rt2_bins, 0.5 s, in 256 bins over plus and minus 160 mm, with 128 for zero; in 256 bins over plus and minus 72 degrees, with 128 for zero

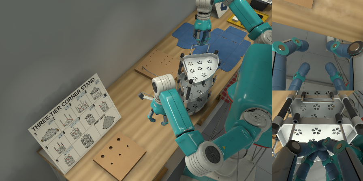R 353 -110 362, -15 27 -95, -95 22 22, 0, tips 0 -5 121, 7 0 122, 0 6 122, -7 0 122. L 400 353 305, 0 0 -100, 71 -71 0, 39, tips 0 26 123, 27 0 123, 0 -26 123, -26 0 123. Camera 243 980 1268, 25 -58 -77, -92 -39 0

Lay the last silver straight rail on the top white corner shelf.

0 127 128 125 128 128 128 255 128 128 128 128 128 128 128 128 128 128 128 128 128 128 128 128 128 128 176 128 128 128 128 128 128 128 128 128 128 128 128
